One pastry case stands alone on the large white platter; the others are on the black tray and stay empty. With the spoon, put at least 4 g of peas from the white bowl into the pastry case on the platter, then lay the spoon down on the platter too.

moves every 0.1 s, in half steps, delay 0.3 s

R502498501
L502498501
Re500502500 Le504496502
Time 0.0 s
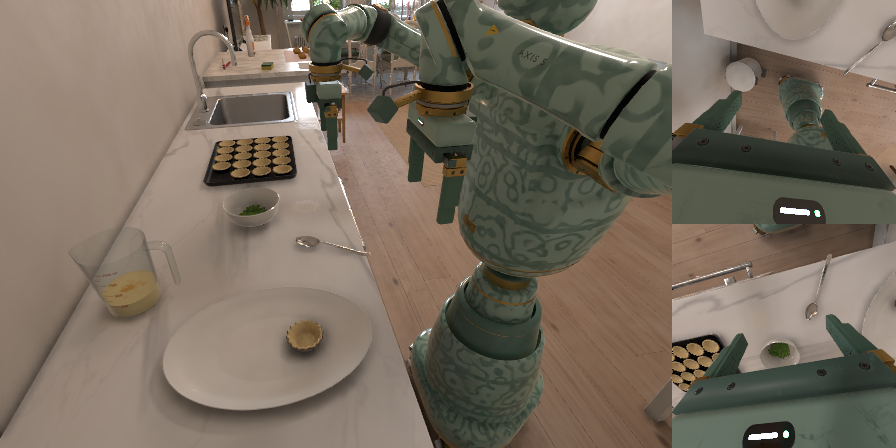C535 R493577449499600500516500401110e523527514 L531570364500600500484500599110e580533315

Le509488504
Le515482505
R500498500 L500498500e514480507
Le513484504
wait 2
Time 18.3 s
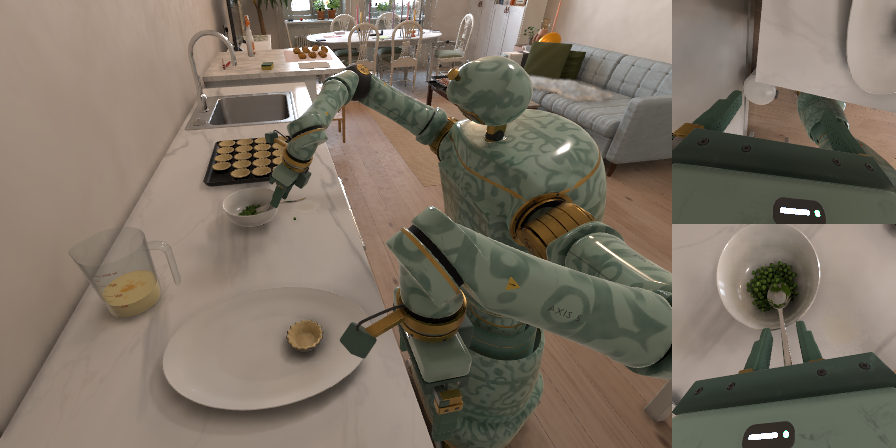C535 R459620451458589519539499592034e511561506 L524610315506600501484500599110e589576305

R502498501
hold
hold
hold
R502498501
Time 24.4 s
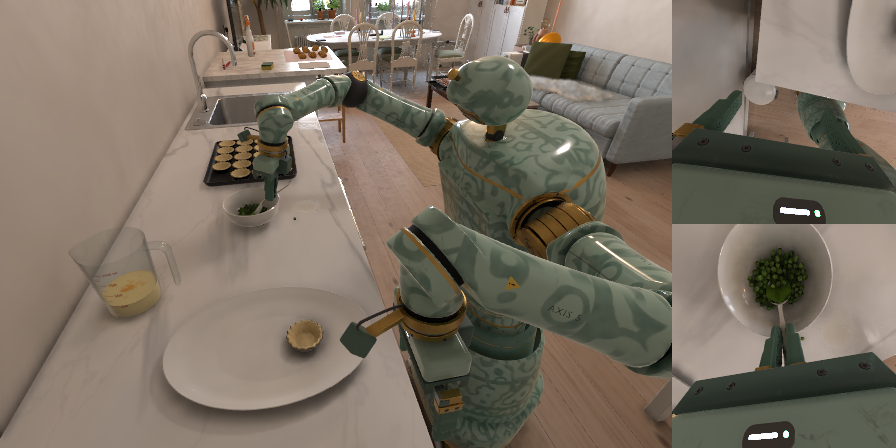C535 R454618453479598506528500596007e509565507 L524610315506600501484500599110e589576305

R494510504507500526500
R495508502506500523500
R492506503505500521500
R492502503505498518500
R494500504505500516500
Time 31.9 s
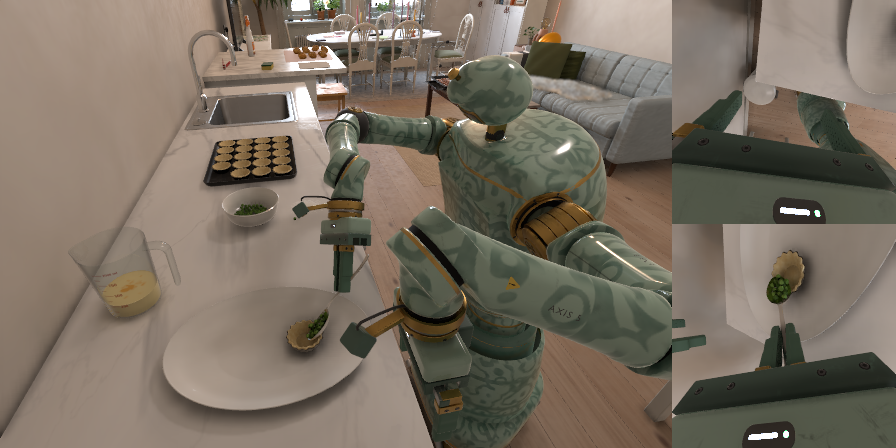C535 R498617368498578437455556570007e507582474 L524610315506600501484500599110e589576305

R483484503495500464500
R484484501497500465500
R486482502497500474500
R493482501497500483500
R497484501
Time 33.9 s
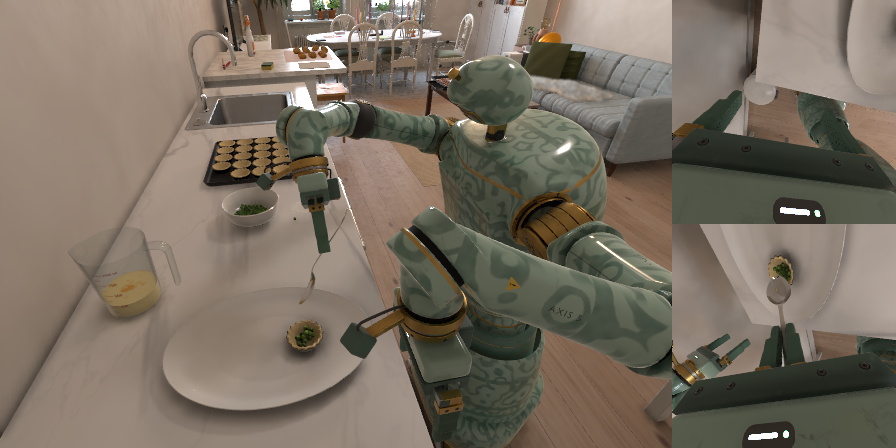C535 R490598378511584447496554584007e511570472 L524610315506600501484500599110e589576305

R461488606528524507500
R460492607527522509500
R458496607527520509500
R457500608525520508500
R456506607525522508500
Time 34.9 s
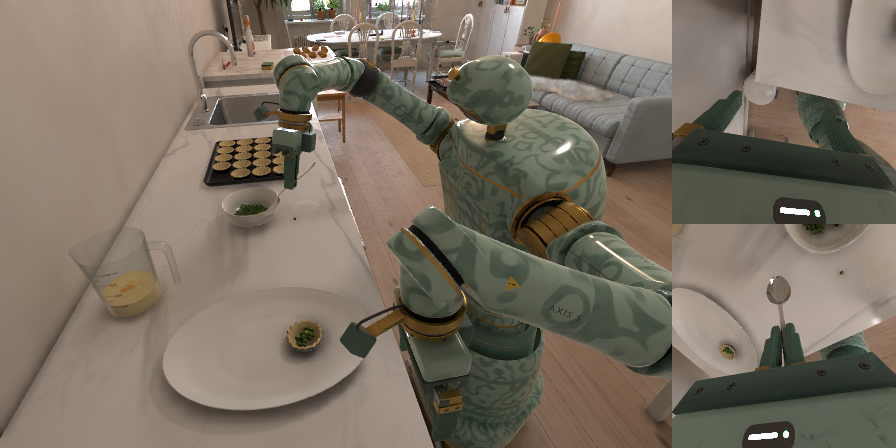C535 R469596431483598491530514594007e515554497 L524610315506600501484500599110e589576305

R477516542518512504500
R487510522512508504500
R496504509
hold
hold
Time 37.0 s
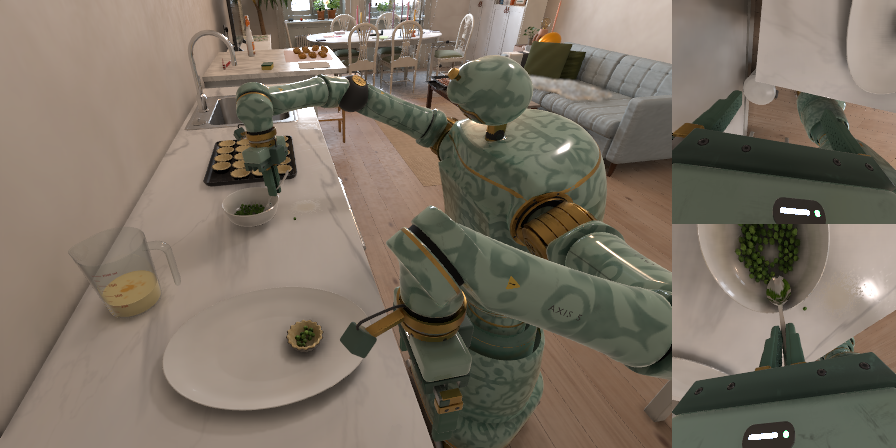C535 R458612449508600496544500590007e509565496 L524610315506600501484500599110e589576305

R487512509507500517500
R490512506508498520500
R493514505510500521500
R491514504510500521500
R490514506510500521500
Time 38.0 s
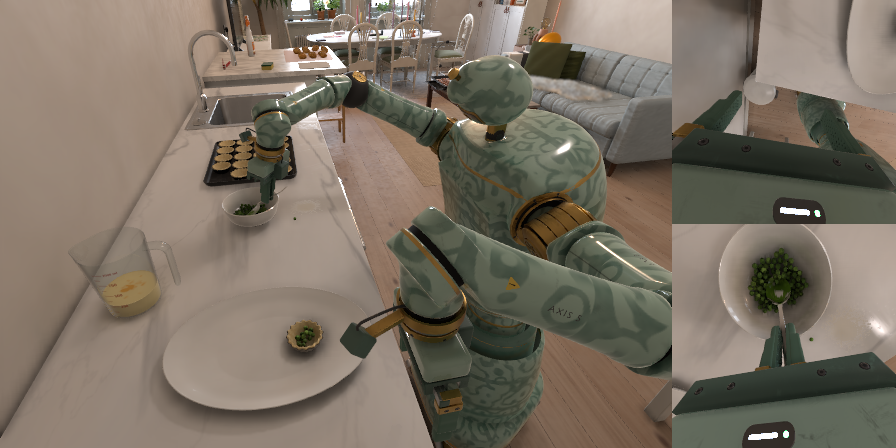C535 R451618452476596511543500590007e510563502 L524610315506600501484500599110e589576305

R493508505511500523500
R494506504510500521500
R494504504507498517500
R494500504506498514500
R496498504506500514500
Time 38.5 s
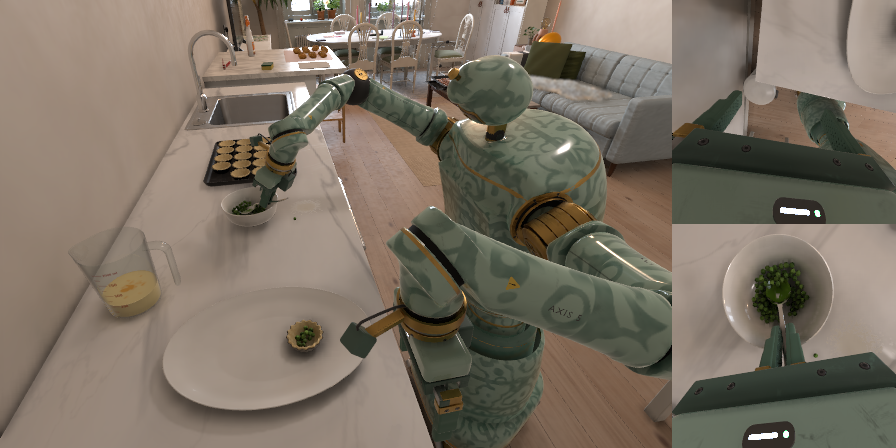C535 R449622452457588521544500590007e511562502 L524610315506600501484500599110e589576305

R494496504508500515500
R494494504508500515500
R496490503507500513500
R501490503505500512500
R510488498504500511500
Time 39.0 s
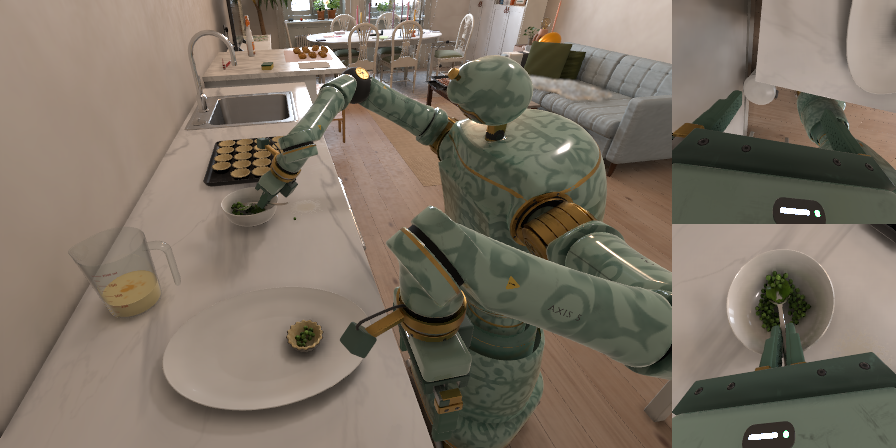C535 R447622453445580526543500590007e511560500 L524610315506600501484500599110e589576305

R517486493504500511500
R523484489507500513500
R526486488510502516500
R523484489510502521500
R520486492512500526500
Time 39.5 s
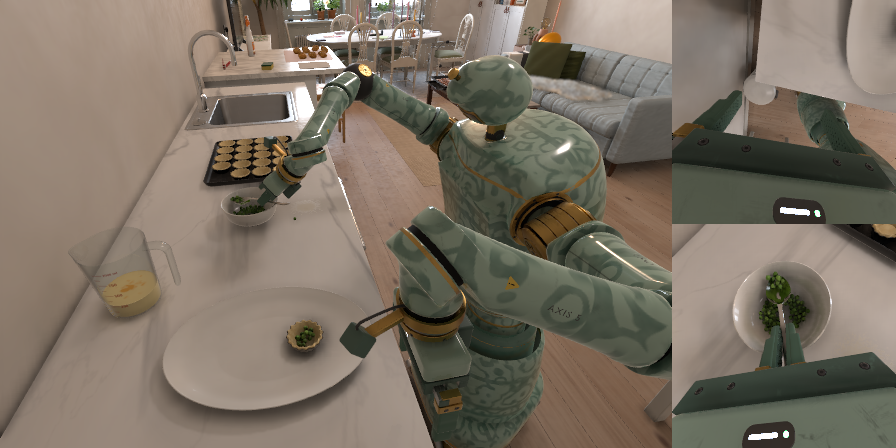C535 R449619453438573529543500590007e513557498 L524610315506600501484500599110e589576305

R514488494513500531500
R511492496517500533500
R506494496516500530500
R505496498513500527500
R502498501507500517500
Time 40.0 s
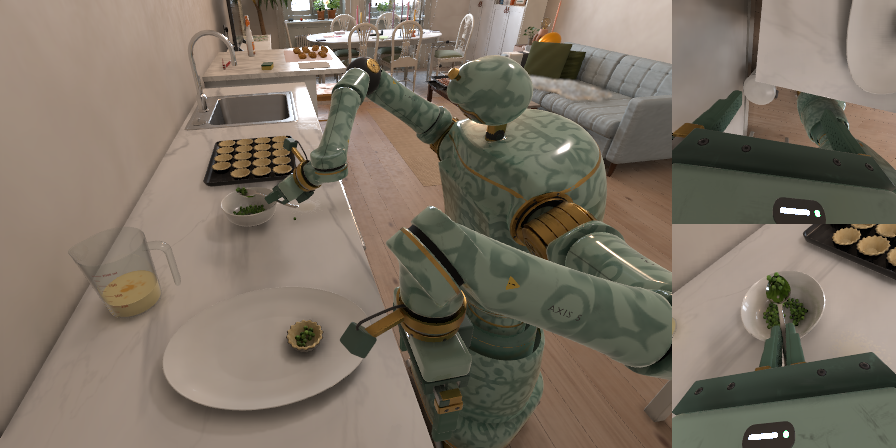C535 R454616450424553536543501590007e517552489 L524610315506600501484500599110e589576305

hold
hold
hold
hold
hold
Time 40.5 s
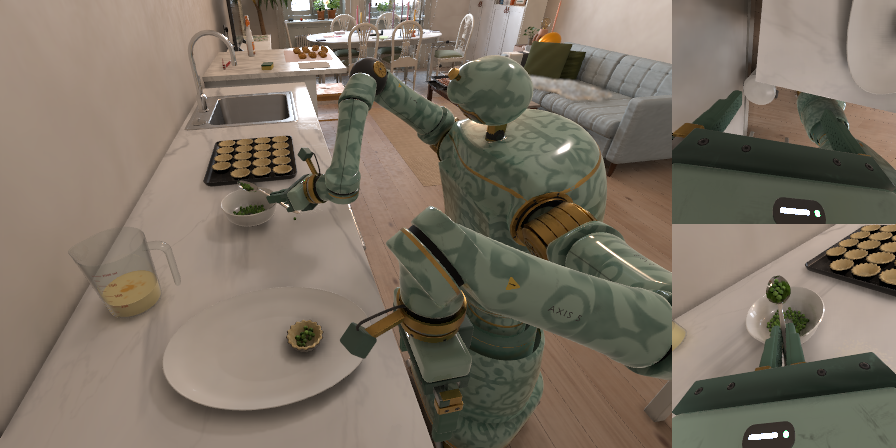C535 R455615450417538540543500590007e518552483 L524610315506600501484500599110e589576305

hold
hold
hold
hold
R506498492500496500500
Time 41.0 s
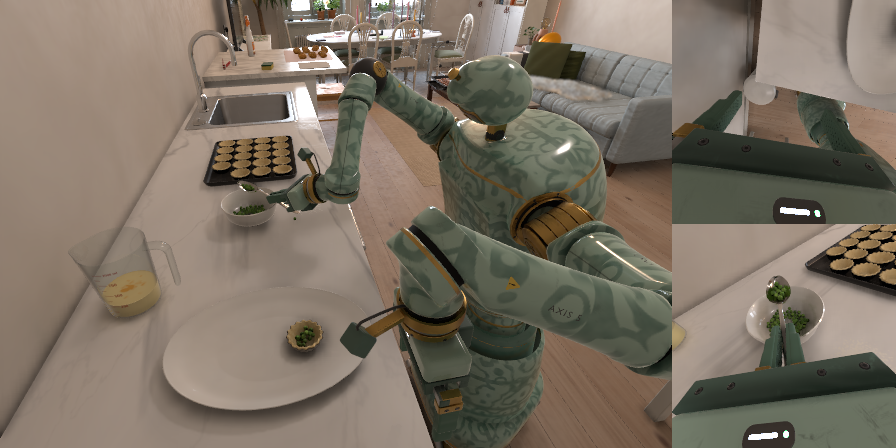C535 R454616450417538540543500590007e518552483 L524610315506600501484500599110e589576305

R512498484500492500500
R522498469501486498500
R532500453502480496500
R541500436500474496500e515488483
R550500422500468496500
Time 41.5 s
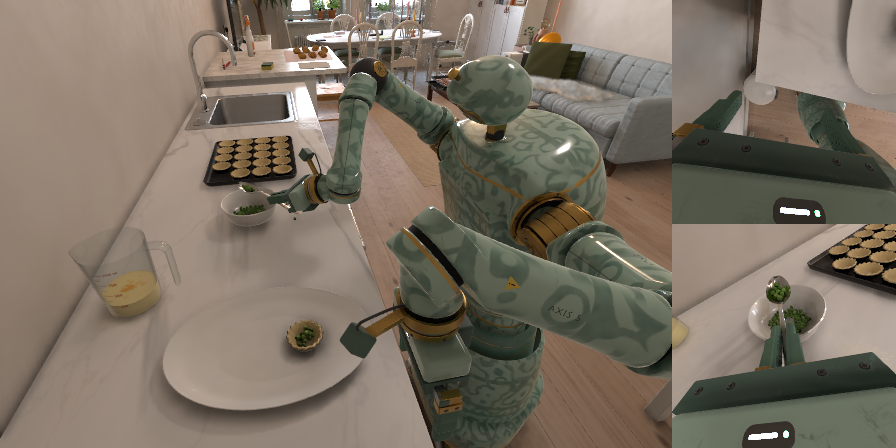C535 R456615448415538537540500592007e519552483 L524610315506600501484500599110e589576305

R554500413500464496500
R557500412500462496500
R557504412500460496500
R558504410498460495500
R561506410499462493500
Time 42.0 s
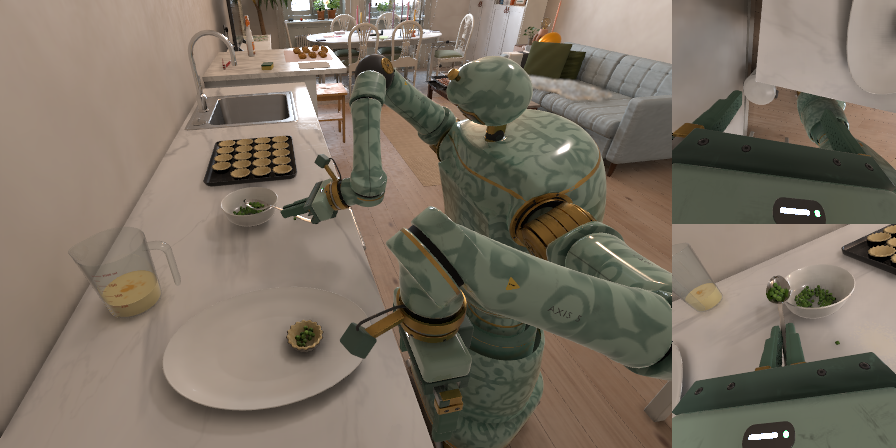C535 R468616429410541513514498599007e522550478 L524610315506600501484500599110e589576305

R561508410501462494500
R561512410500460496500
R560512411498460495500
R561512414498462495500e499516475
R559512418500464496500e499516475
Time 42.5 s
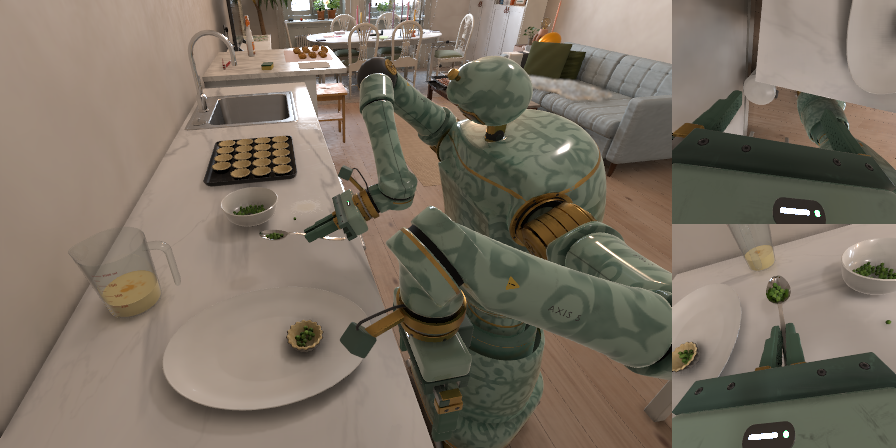C535 R483618405413546483479498598007e522552473 L524610315506600501484500599110e589576305

R552512427500468496500e498518477
R542510443500474496500e497516483
R528506462499482497500
R516502477498488499500
R510500489500494500500
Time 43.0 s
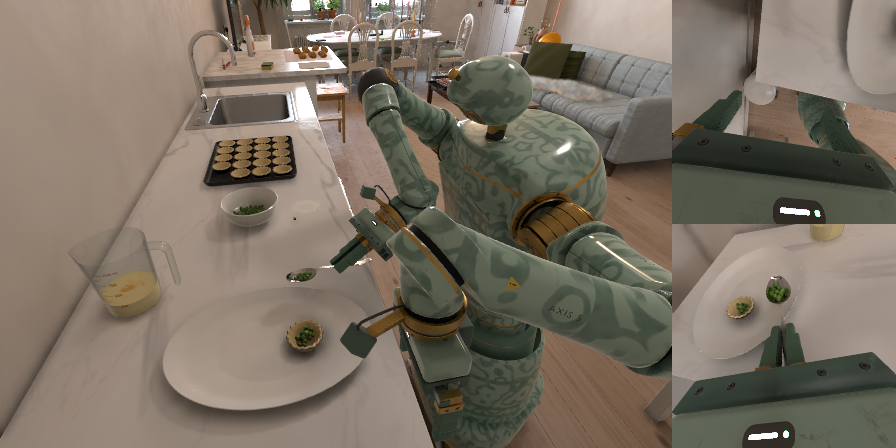C535 R497621384424550457450499587007e522556466 L524610315506600501484500599110e589576305

hold
hold
hold
hold
hold
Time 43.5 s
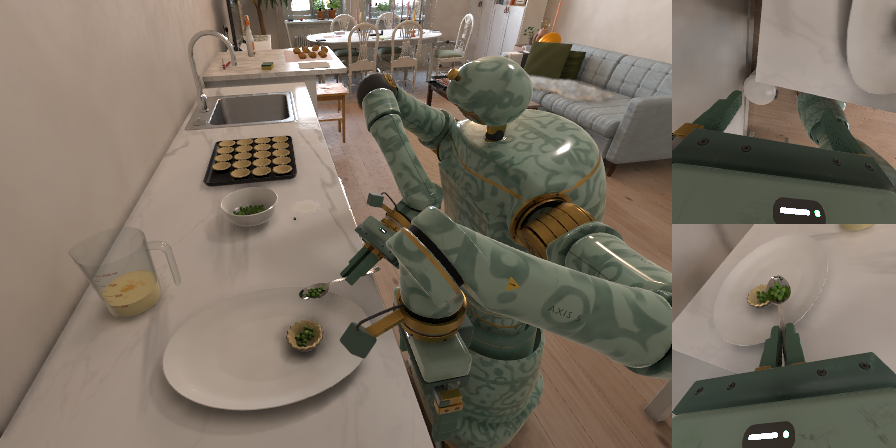C535 R500622380428550452444500583007e522557465 L524610315506600501484500599110e589576305

R499500502
hold
R500498500
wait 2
R503498495498500495500
R502498487497500487500
R503496477495500478500
R508494466495498470500
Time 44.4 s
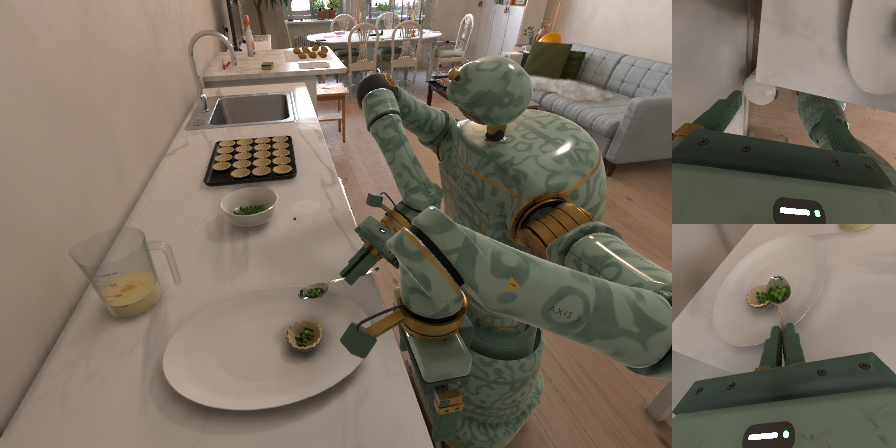C535 R500622380429551452444501583007e522557466 L524610315506600501484500599110e589576305

R509494460495498466500
R510494458493498465500
R507494459492498462500
R507492463492500462500
R504490470492500462500
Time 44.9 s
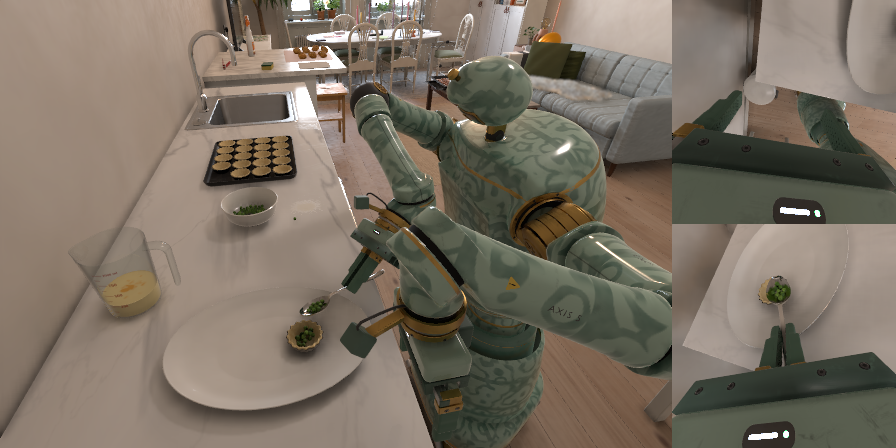C535 R502621371444565449446519582007e517564466 L524610315506600501484500599110e589576305

R503490477491498464500
R496488489491498464500
R494488499489500463500
R491486504489500463500
R488484505489500463500
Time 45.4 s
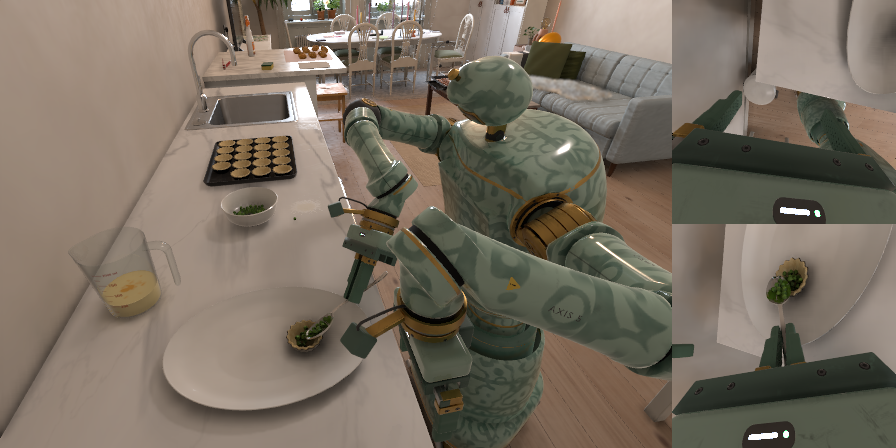C535 R502619364466576444454539580007e513572466 L524610315506600501484500599110e589576305

R487484505489500463500
R487486505489500463500
R487486505489500463500
R484484505489500463500
R482484505489500463500
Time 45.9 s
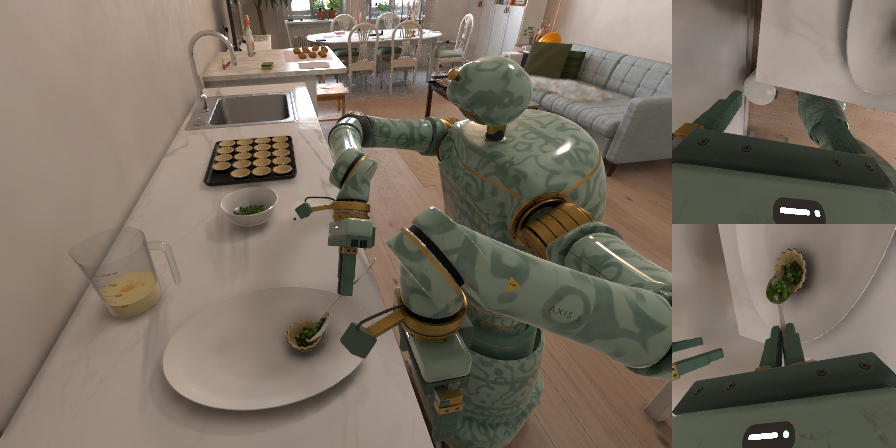C535 R499615365495577436473561575007e508583471 L524610315506600501484500599110e589576305

R484484505490500466500
R489484504492500476500
R492482503495500484500
R497484501
R500490500499500497500
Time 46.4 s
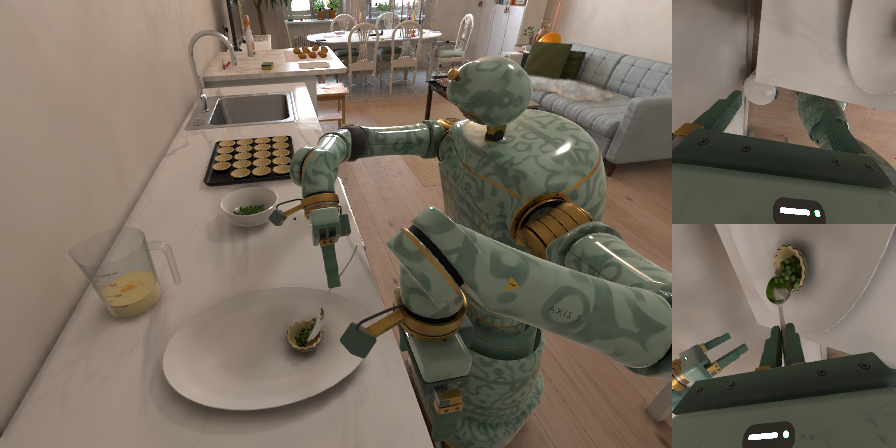C535 R494612366517569430493572569007e506590472 L524610315506600501484500599110e589576305

hold
hold
R502498501
hold
hold
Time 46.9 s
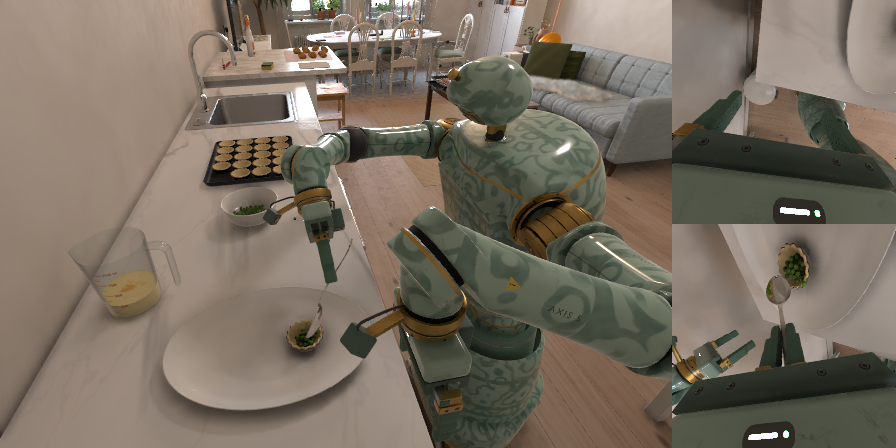C535 R494610366520567429496573568007e506590471 L524610315506600501484500599110e589576305

hold
R502496501502500505500
R504496502502498510500
R504494500504496520500
R501492498505494530500
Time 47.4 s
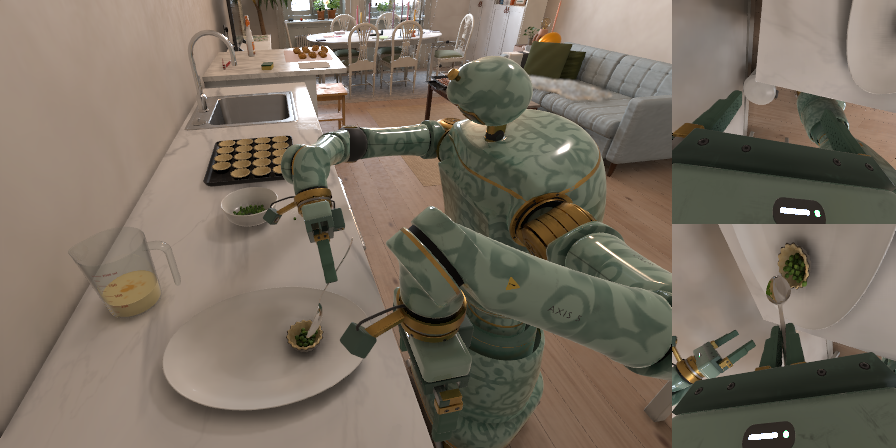C535 R494609366519568429495573568007e506589471 L524610315506600501484500599110e589576305

R493492496505492536500
R487496496506492537500
R478502496506494537500
R472504493506494537500
R466508492506492537500
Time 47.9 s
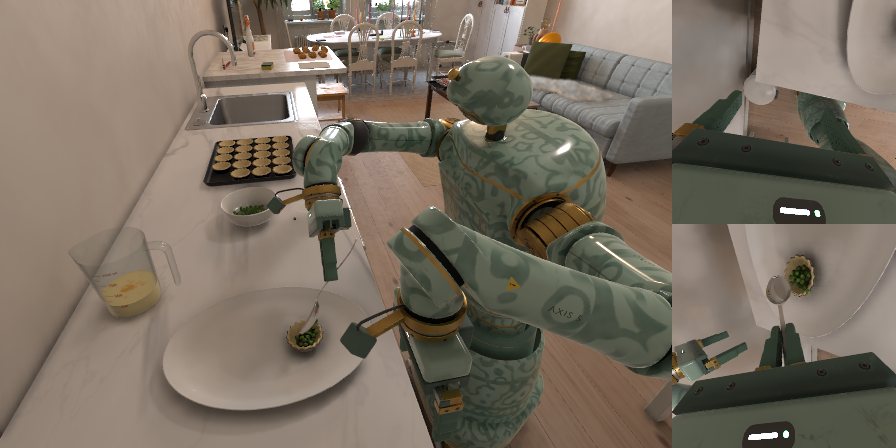C535 R493608365505574433473566571007e508583470 L524610315506600501484500599110e589576305

R461512494506492537500
R457516492505492536500
R454518493506492537500
R451522491505494538500
R451526491505494538500
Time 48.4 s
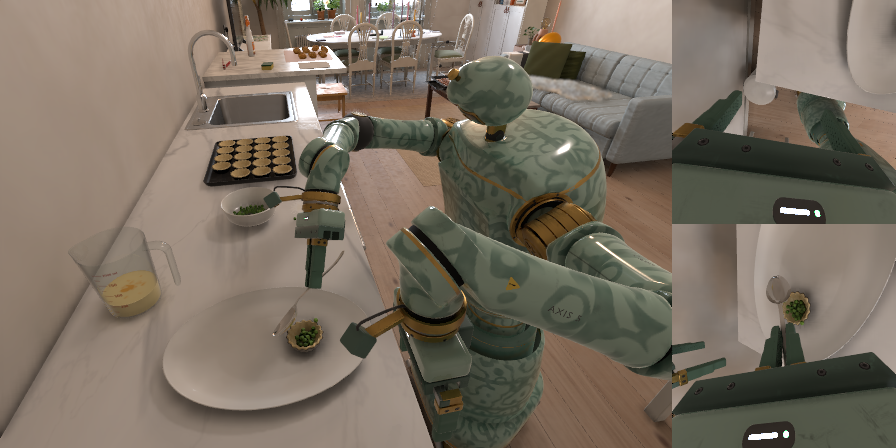C535 R483611363484576437450549571007e510580467 L524610315506600501484500599110e589576305

R450532493505492536500
R449536495505492536500
R450540493506494537500
R454542493506494537500
R460540496505494534500
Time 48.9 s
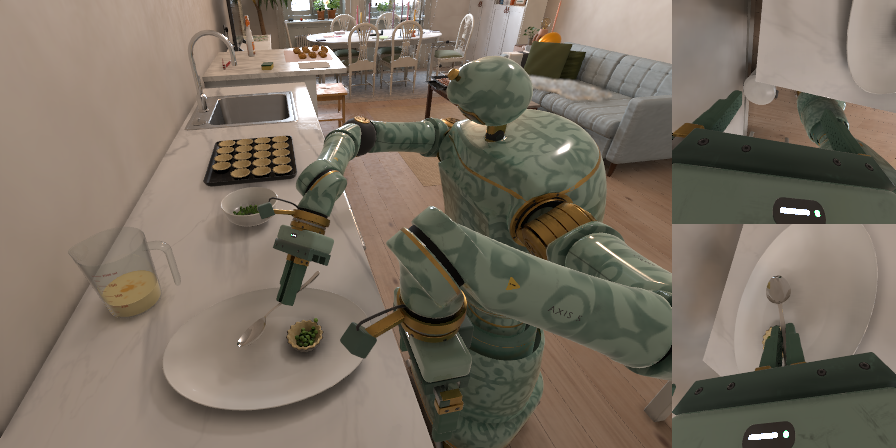C535 R470619361464571439432525569007e511583464 L524610315506600501484500599110e589576305

R468538497504494529500
R479528498503496521500
R489516499500498513500
R495506502
hold
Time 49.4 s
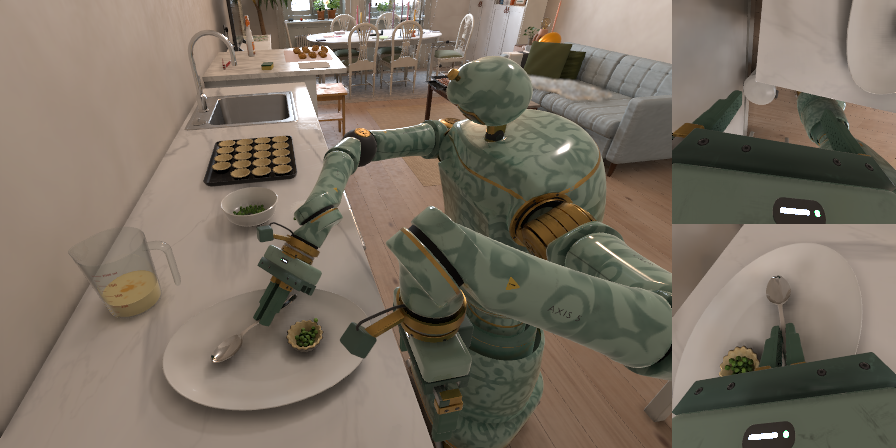C535 R460629360449562440425502566007e511589461 L524610315506600501484500599110e589576305

hold
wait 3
R502502501
R502506501
R502510501
R500510500
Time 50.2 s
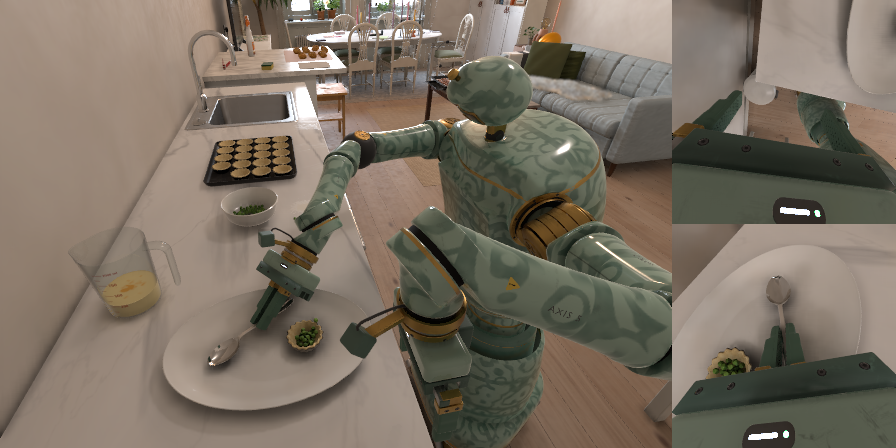C535 R459630360448561440425500566007e511590461 L524610315506600501484500599110e589576305

R500510500
R502512501
R502498501
hold
hold
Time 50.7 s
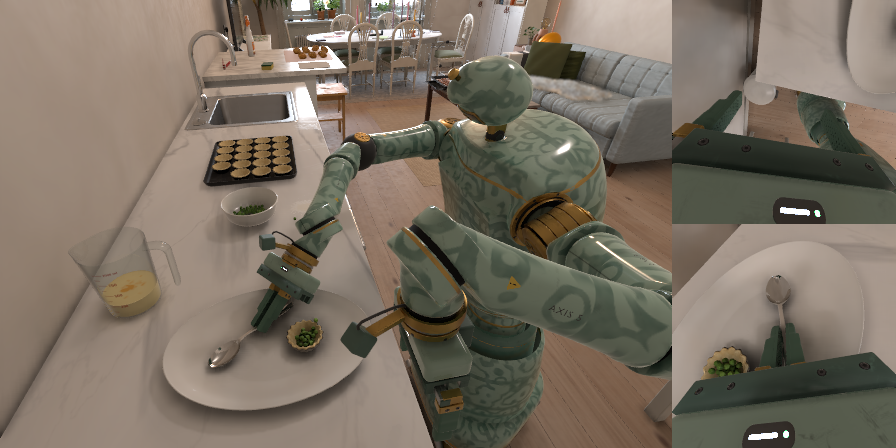C535 R459632360447560440425500566007e511591461 L524610315506600501484500599110e589576305

hold
hold
hold
R502498501502500501519
R502496501502500501522
R502488501
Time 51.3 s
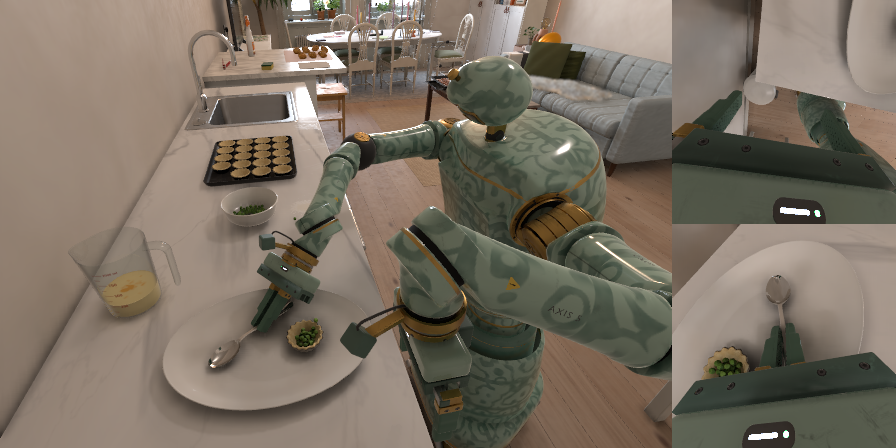C535 R459632360448560440425500566007e511591461 L524610315506600501484500599110e589576305

R504476504500500500514
R506456510
R511436514500498500528
R517420520
R522412524500500500529
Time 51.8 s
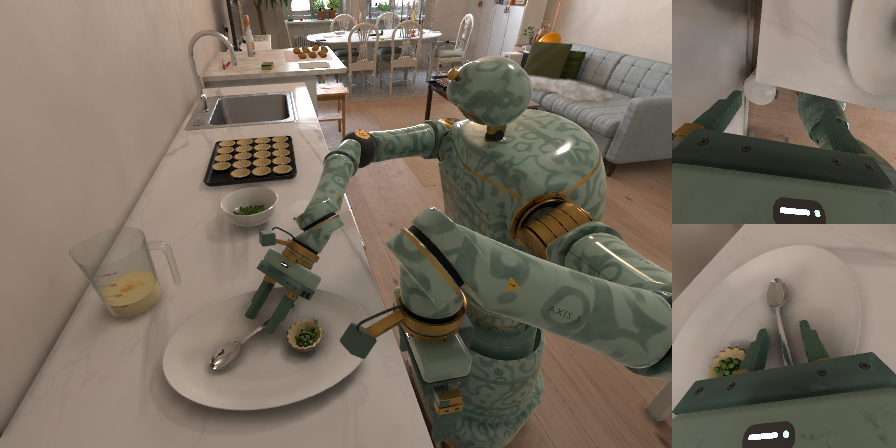C535 R460627361447561441425500566043e511588462 L524610315506600501484500599110e589576305

R524412528
R524420528500500500510
R517438520
R512460512
R506480505
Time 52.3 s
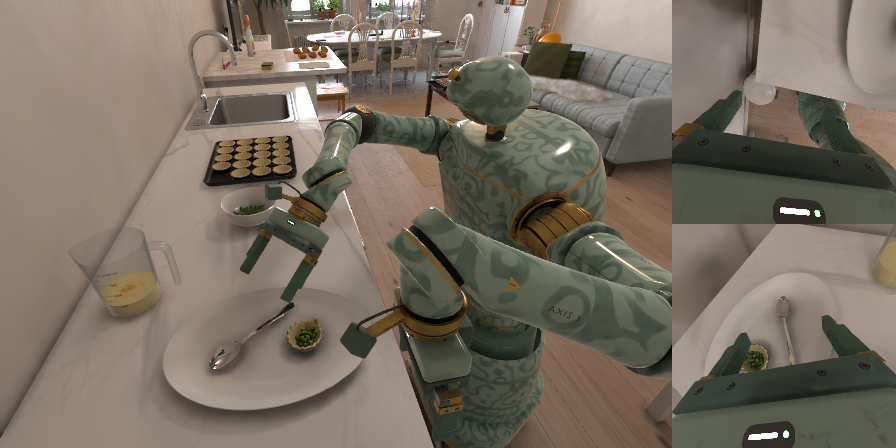C535 R465608366447560440425500566110e511576468 L524610315506600501484500599110e589576305

hold
hold
hold
hold
hold
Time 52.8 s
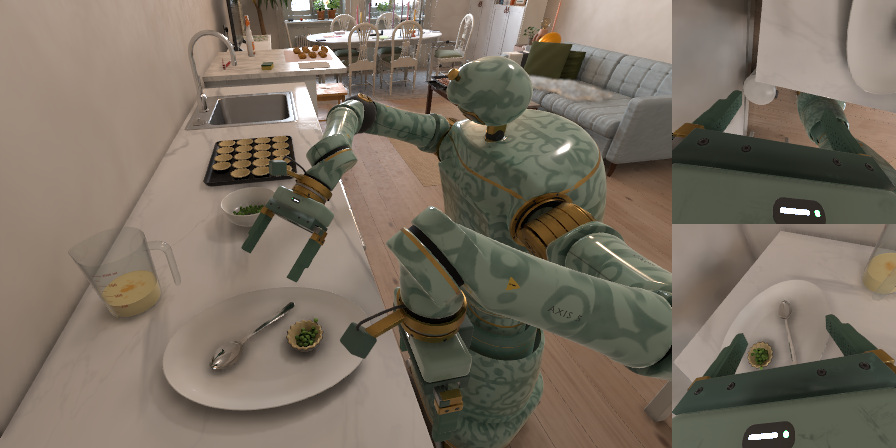C535 R467600368448560440424500566110e511571472 L524610315506600501484500599110e589576305

hold
hold
hold
hold
hold
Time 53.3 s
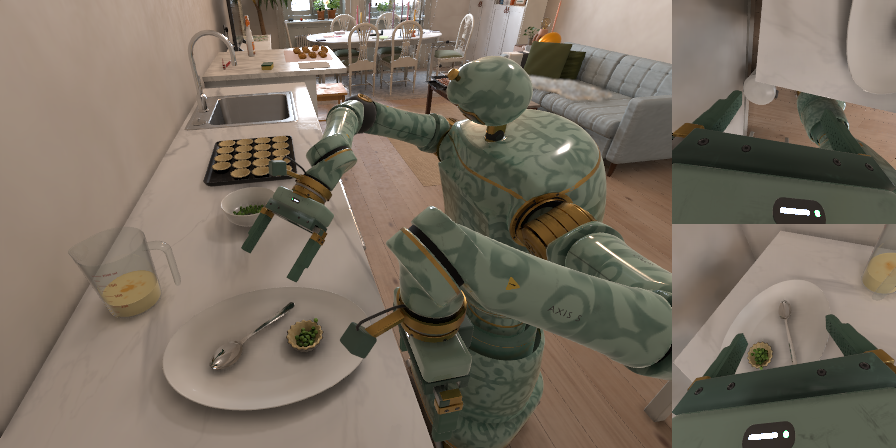C535 R467601368448561440425500566110e511571472 L524610315506600501484500599110e589576305

hold
hold
hold
hold
hold
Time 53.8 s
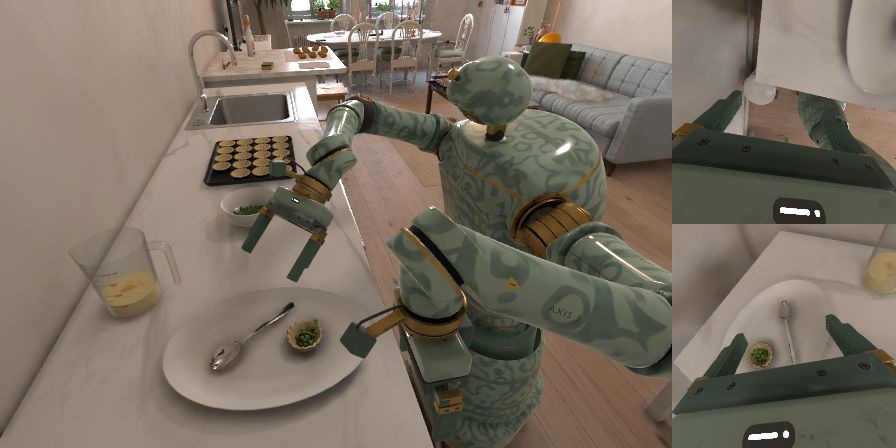C535 R467601368448561440424500566110e511571472 L524610315506600501484500599110e589576305

done
